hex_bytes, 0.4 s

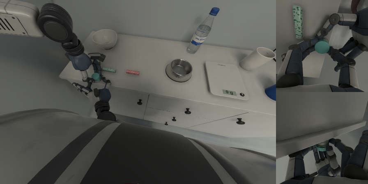R -211 395 277, -35 8 93, -94 0 -35, 32, tips 0 -25 145, 23 102 129, 0 25 147, -23 101 130. L -221 373 286, 1 100 0, -10 0 -100, 31, tips 0 24 144, 23 -19 146, 0 -24 146, -23 -99 132. Camera 404, 0 89 46, 100 0 0

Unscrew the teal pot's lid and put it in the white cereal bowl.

800800800800800800E3B80096871180079485780062765E80078086D800800800800800800DFE80080080080080F7F38008117EE80084283A
